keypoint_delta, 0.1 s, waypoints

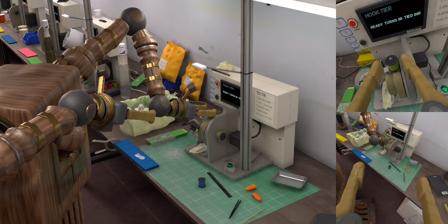R -115 448 1038, 39 41 82, 88 9 -46, 100. L 99 686 1556, 77 36 53, 57 0 -82, 36. Camera 881, -2 40 92, 100 6 0

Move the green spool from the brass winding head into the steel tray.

R500500500501500500501499500 L514500508499501503499501502
